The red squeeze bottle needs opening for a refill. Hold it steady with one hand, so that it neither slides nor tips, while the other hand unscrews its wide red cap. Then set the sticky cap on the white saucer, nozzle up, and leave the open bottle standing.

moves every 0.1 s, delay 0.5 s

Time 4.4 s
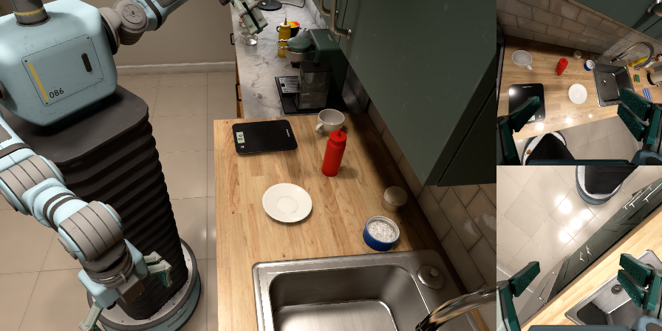C545 R450653314500600500565500576120e407614352 L510595462554575461495457410120e468583535

hold
R500502500 L500502500e500503500
R500509500e500509500 L500509500e500509500
R500518500e500518500 L500518500e504522498
R500523500e500523500 L500524501e511537493
R500524500e500524500 L500525501e511538493
R500522500e500522500 L500523501e502526498
R500517500e501520500 L499519501e485502509
R499507500 L499508502e484492509
L498500501
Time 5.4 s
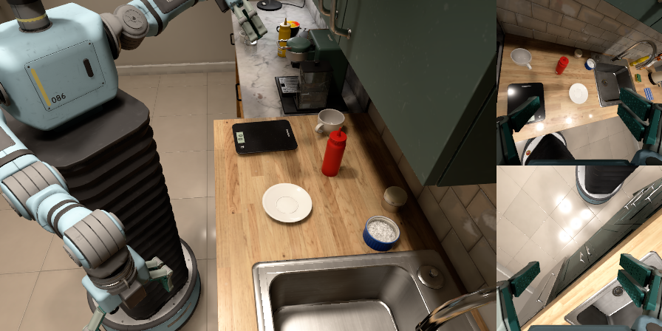C545 R450660314500600500565500576120e407621352 L509602462554575461495457410120e471593533

hold
hold
hold
R501501500
L500501499499499500500
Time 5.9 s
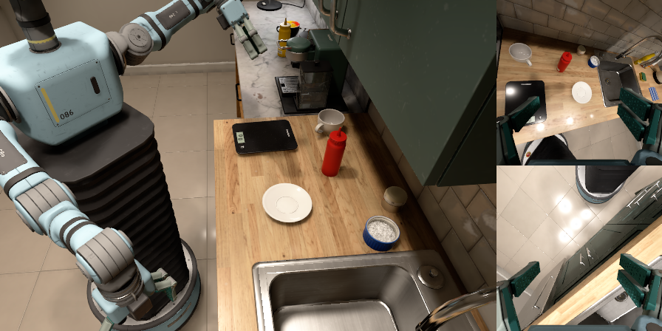C545 R450667314500600500565500576120e407629351 L510609463554575462495457410120e467597535

L503502498497496501500
L509504496493491503500
L514506494489486505500
L520509491484481507500
L525513490480477509500
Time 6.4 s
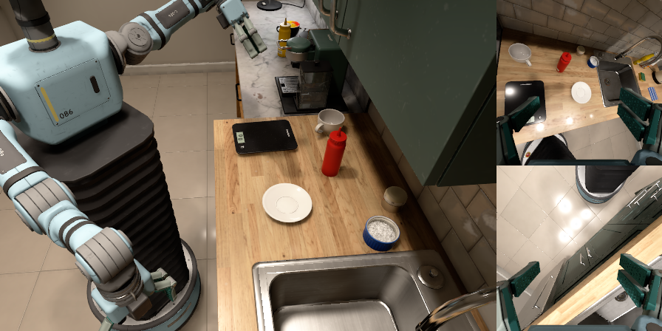C545 R450668314500600500565500576120e407629352 L510609462554575461496457410120e468598535

L528517489477472510500e511518493
L531522489473468511500e510518492
L531525490471467512500e509521492
L530530491469465513500e508525493
L528533493468465513500e506525493
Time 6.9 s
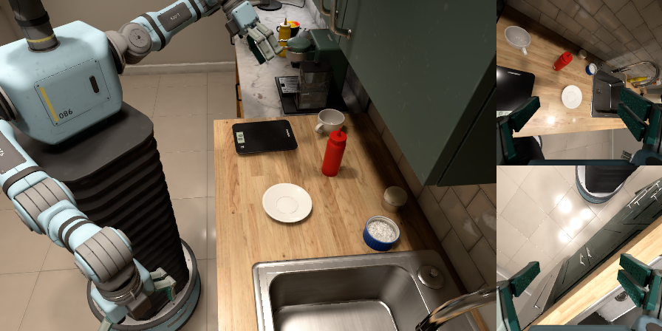C545 R450668314500600500565500576120e407629352 L519614458557572460527438426120e472602532

L526537496467465513500e503526495
L523540500467465513500
L519540503469467512500
L515541505470470511500
L511540507472473510500
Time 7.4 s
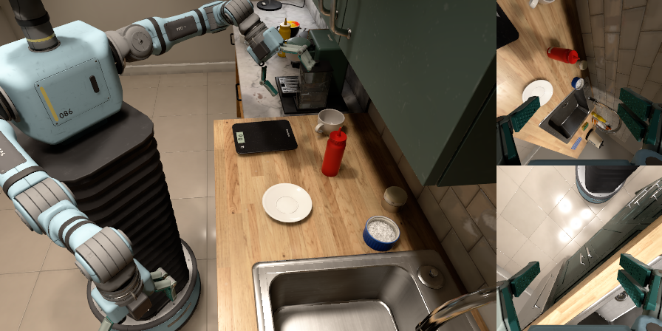C545 R450668314500600500565500576120e407629352 L536629453565565460571429500120e477614528

L507536508475476509500
L504531508480480507500
L502526507484484506500
L500520505487488505500
L499513504492492503500
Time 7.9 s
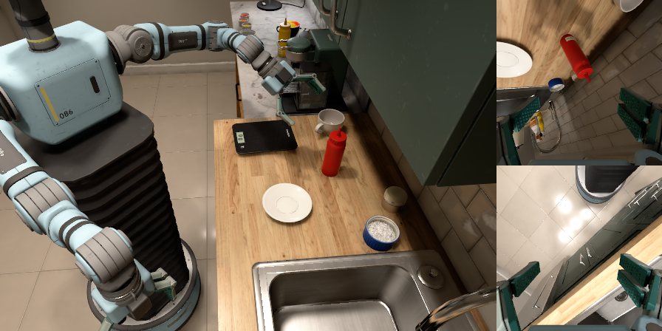C545 R450668314500600500565500576120e407629352 L546652455573559465561469573120e475628526

L499507503
L499502501500499500500
hold
L500499500500500500500
hold
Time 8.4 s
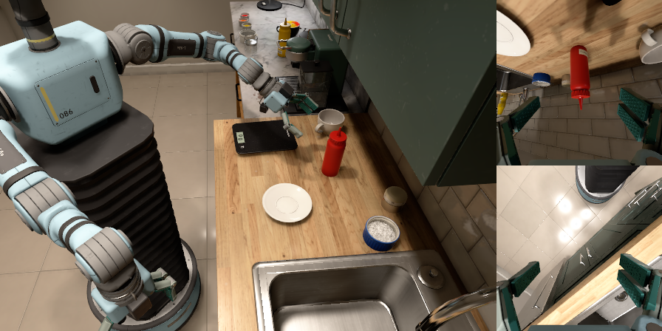C545 R450668314500600500565500576120e407629352 L547664458576557468539500592120e472636527

L504503499500500500468
L513510496
L522516491
L528520488
L529523487
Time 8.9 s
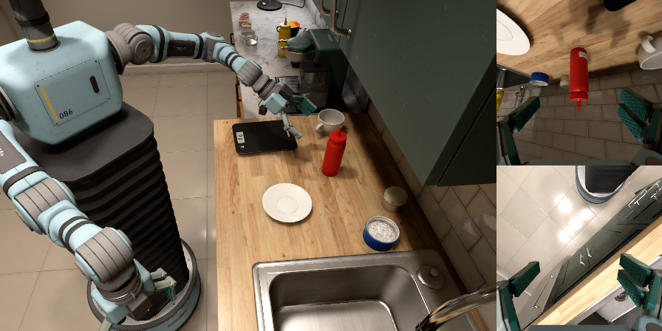C545 R450668314500600500565500576120e407629352 L547665458576557469538500592120e471636527

L527521488
L525519489
L520516491
L516513493
L513511494
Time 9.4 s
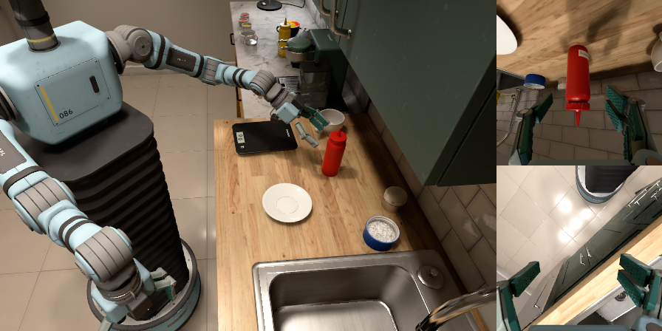C545 R450668314500600500565500576120e407629352 L560674453575558468539500592088e472654510

L509508496
L504503498
hold
hold
L500500500500500500460
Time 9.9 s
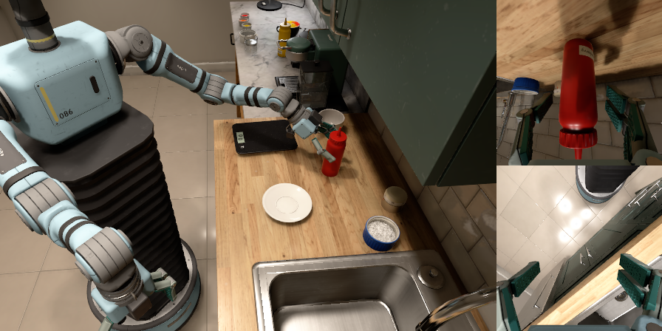C545 R450668314500600500565500576120e407629352 L571683448575558468538500592088e475659495

L500500500500500500460
L500500500500500500460
L500500500500500500460
L500500500500500500460
L500500500500500500490
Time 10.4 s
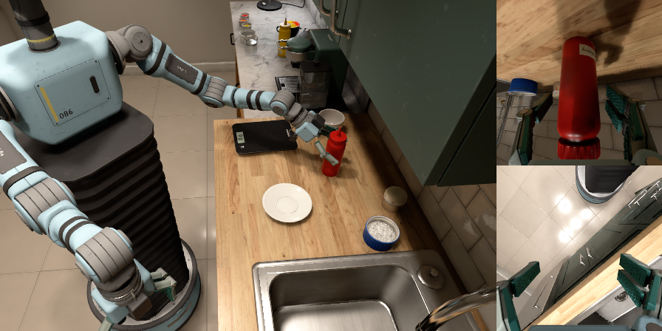C545 R450668314500600500565500576120e407629352 L572684448576557469538500592085e475659493

L500494501500500500490
L500481501500500500490
L500471500
L499467499
L499469499
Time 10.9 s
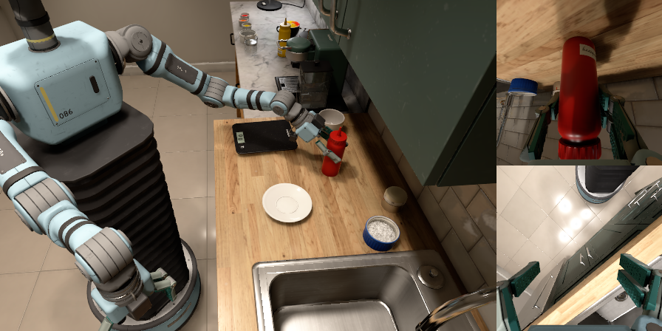C545 R450668314500600500565500576120e407629352 L572684448576557469538500592055e476659493

L500475500
L501483500
L500492500
hold
hold
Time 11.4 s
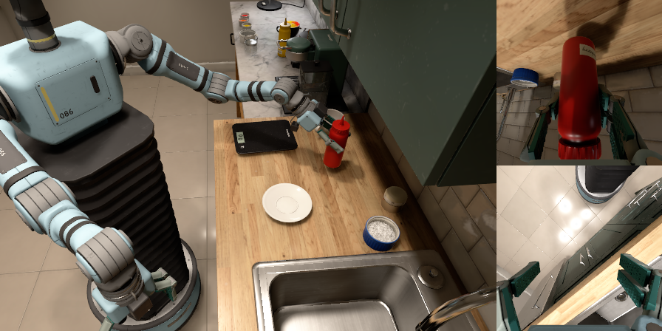C545 R450668314500600500565500576120e407629352 L572670448576558469538500593055e479655495

hold
hold
hold
L499498499
hold
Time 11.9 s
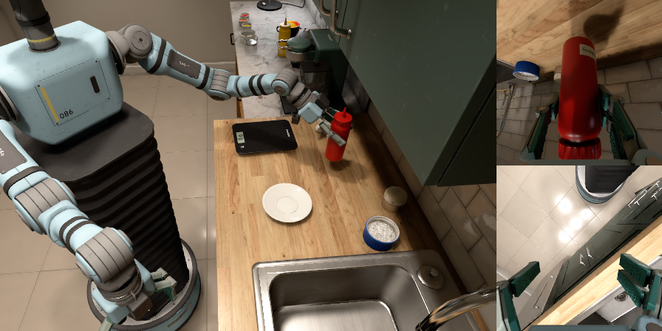C545 R450668314500600500565500576120e407629352 L572666448576557469538500592055e480653495

hold
hold
R504506503501496497500 L490499491500503500500
R508512507502492494500 L480499480500507500500
R511516509502489492500 L473499471500511500500
R514518510502487491500 L468499465500513500500
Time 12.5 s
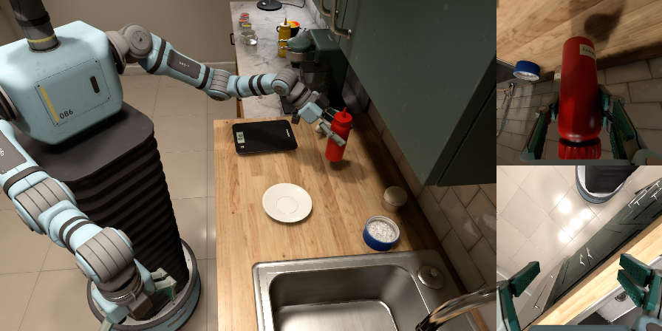C545 R450668314500600500565500576120e407629352 L572666448576557469538500592055e480653495

R515519512502486490500 L465500462499514501500
R515518514502486488500 L464500460499515501500
R514517515502486488500 L463500461500516501500
R514517516502486488500 L462500460500516501500
R513515516502487487500 L463500460499515500500
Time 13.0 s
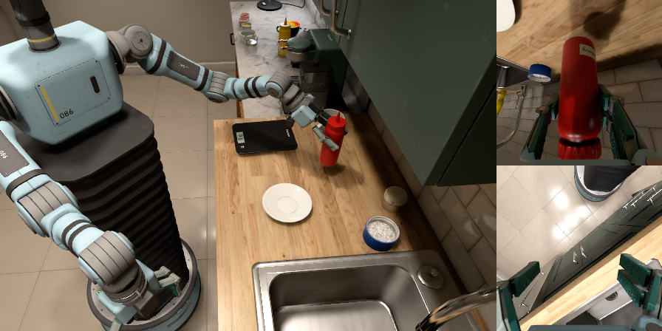C545 R455673318508600503554493584120e406635353 L563666438572557461548499588055e477657494

R513514516501487487500 L464499461499515500500
R512513517501488486500 L463499461500515501500
R512511519501488486500 L462499461500515501500
R511510519501488486500 L462499461500516501500
R510509519500488485500 L462499460499516501500
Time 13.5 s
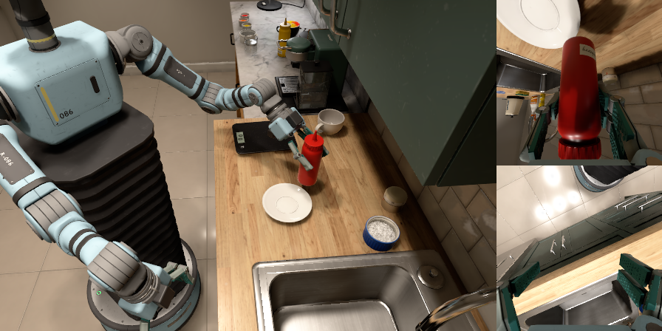C545 R463683326527596511527481594120e403646357 L543666417559557443570499572055e472664485

R509507519500489485500 L463499461499515500500
R508506521500490484500 L462499461500515500500
R506504521500491484500 L463499462500515501500
R506503521500491484500 L463499462499515501500
R505501521499492483500 L463499463499514500500
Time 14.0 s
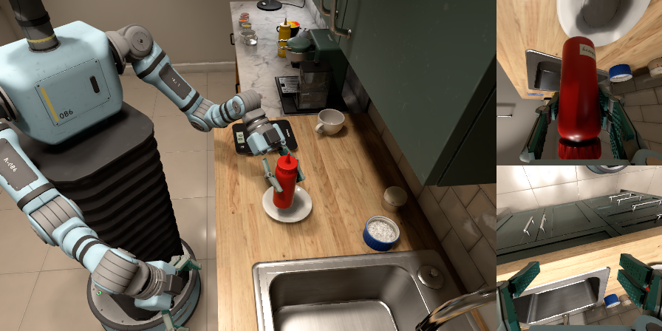C545 R470689335546586520499477597120e398656362 L523666397541558430586500550055e465670469

R504499520499493483500 L466500466500513500500
R502497520499493484500 L471503472500512500500
R501496518499494484500 L477508478500509501500
R500496516499496485500 L486514487499506501500
R499496514499497488500 L494516496
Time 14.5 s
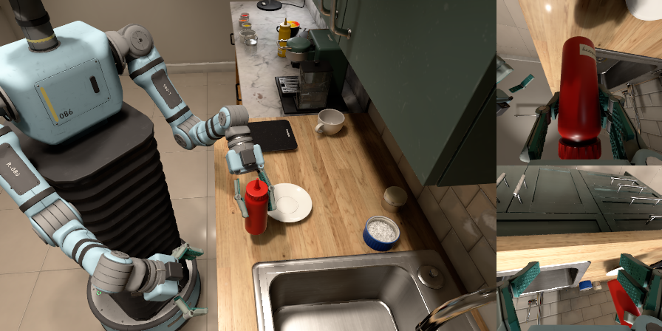C545 R475692346565570529475483595120e391666368 L503666375521557421597500526055e454670450

R499496511499497490500 L498511501
R499496508500498492500
R499498504
L499499500
hold
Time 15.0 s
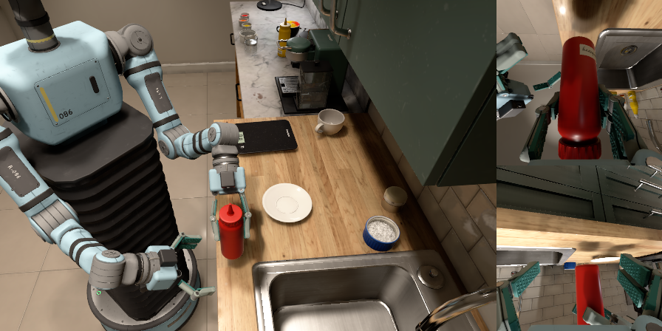C545 R476690356579551534463496593120e384673375 L491671363508557418600500509055e448670444

hold
hold
hold
hold
L500499501
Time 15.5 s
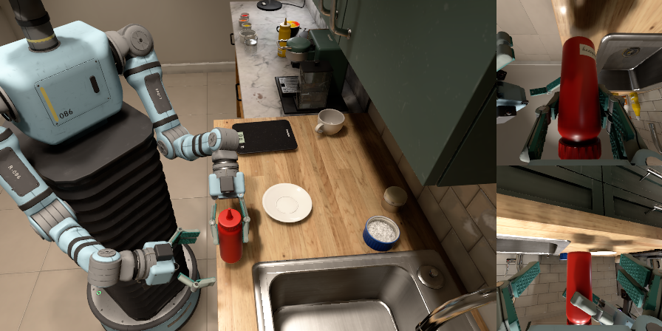C545 R476689359582544535461500592120e383674376 L491673363508557418600500509055e447670444

hold
hold
L500510501
L500521501
L500521501
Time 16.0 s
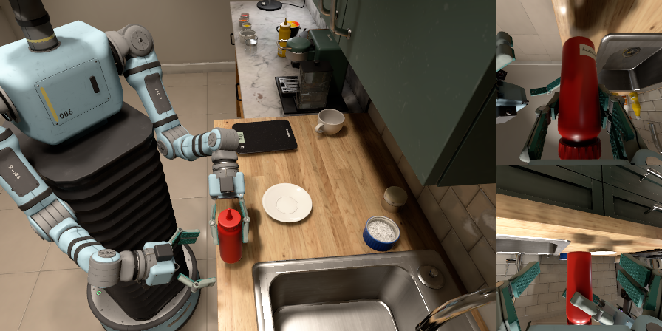C545 R476689359582544536461499592120e383674376 L491673363508557418600500509055e447671444

L500518501
L499513501501500500500
L499509501501500500521
L499505501
hold
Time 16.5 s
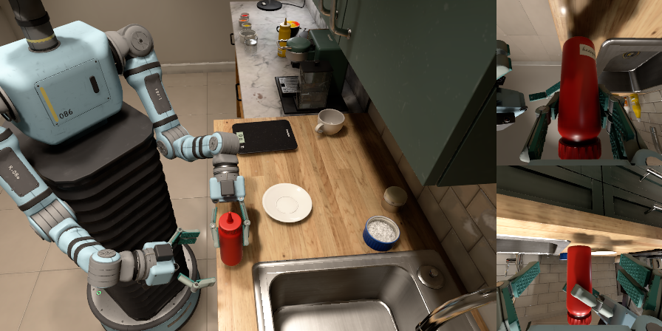C545 R475689359582544536461499592120e383674376 L491679364507557418600500509055e446672447

hold
L500500500501500500528
L500497500504501500500
L500494500509503501500
L500492500513504501500
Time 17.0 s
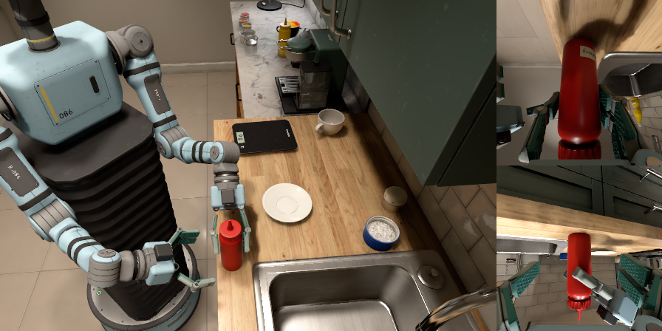C545 R475689359582544536461499592120e383674376 L491684364507557419600500509074e445673448

L499490501515505501500
L499489501517505501500
L500488501517505500500
L500488501517505500500
L499488501517505500500
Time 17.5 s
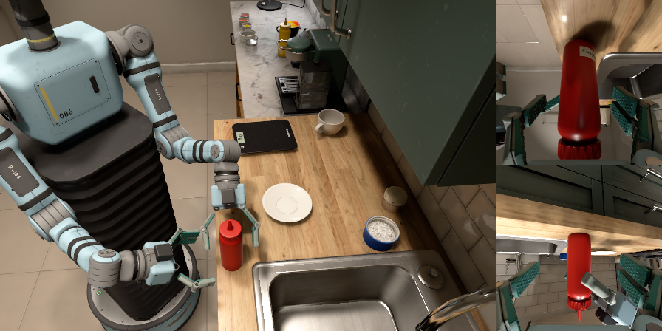C545 R475689359582544536461500592120e383674376 L491683364505565424600500506104e448669443

L499487501518506499500
L500488501517505499500
L500488501517505499500
L500487502516505498500
L499487502516505498500
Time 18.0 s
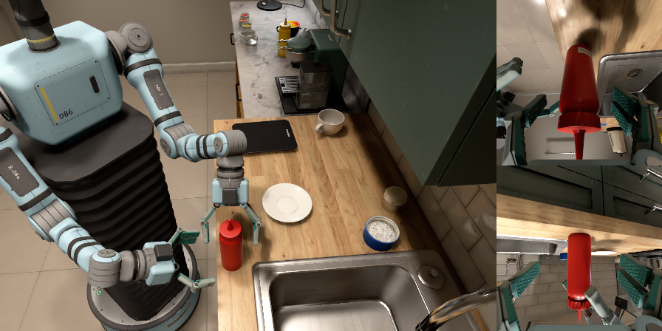C545 R475689359582544535461500592120e383674376 L491677364498585447600500497104e455656430

L500488502515505497500
L500490501512504497500
L500491501510503498500
L500493500509503498500
L500494500506502498500
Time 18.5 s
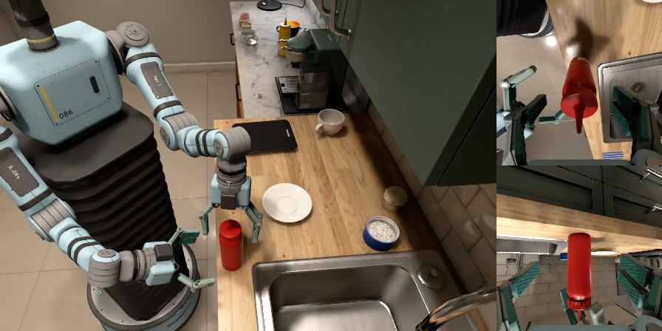C545 R476689359582544535461500592120e383674376 L491671365496597477599501487104e459637420

L500496501503501499500
hold
hold
hold
hold
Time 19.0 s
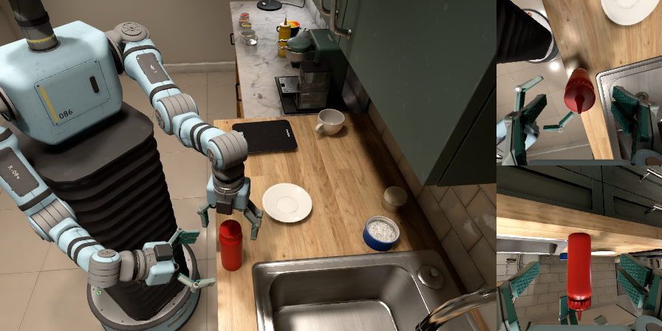C545 R475689359582544536461499592120e383674376 L491666365499600499598500480104e460620416

R510502505500500500468 L500500500500519500464
R521504510 L500500500500539500500
R526506512 L500501500500545500500
R526509512499500500500 L501501500500546500500
R522509510 L501501500500545500500
R518508508 L500500500500545500500
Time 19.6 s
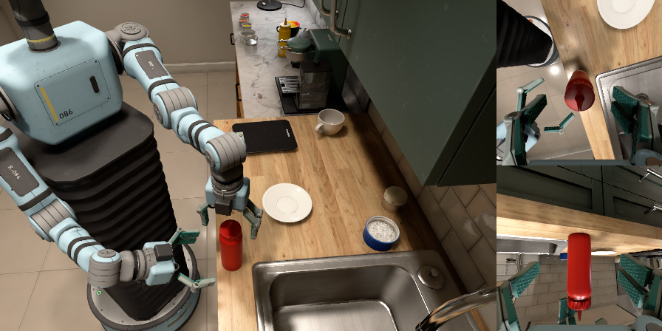C545 R476689359582544536461499592120e384674377 L491666366500600500597500475104e460619416

R514507506 L499500500500545500500
R510506505500501500460 L499500500500545500500
R505503503500501500460 L500501500500545500500
R502500501499501500460 L500501500500546500500
R500500500 L500500501500545500500
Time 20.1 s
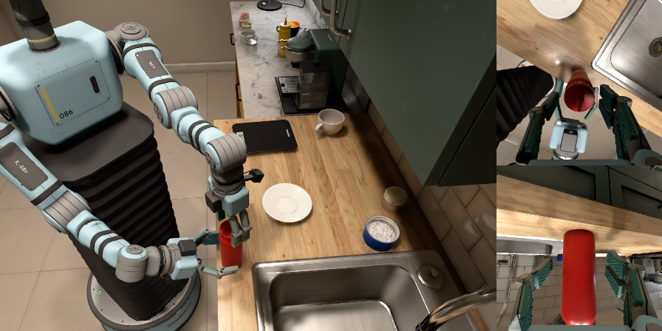C545 R489693365582544536460500592088e394669379 L491666366500600500544500410068e460619416

R500500500500500500500 L500500501500542500500
L500500500500526500500
R499500500500500500460
R499500500500500500460
R500500500500500500490
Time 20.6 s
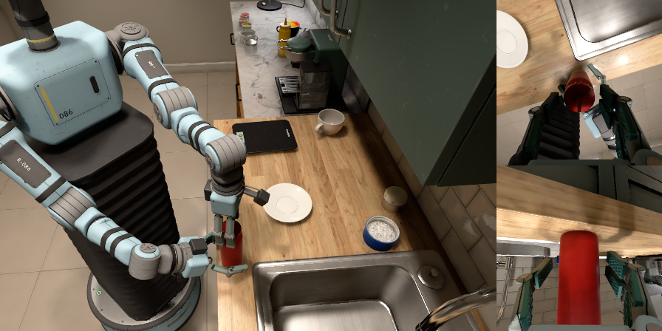C545 R493695366583544535461500592088e396667380 L491667366500600500459500409068e460620416

R500500500500500500490 L500500500500500500500
R500500500500500500490 L500500500500500500460
L500500500500500500460
L500500500500500500460
L500500500500500500460
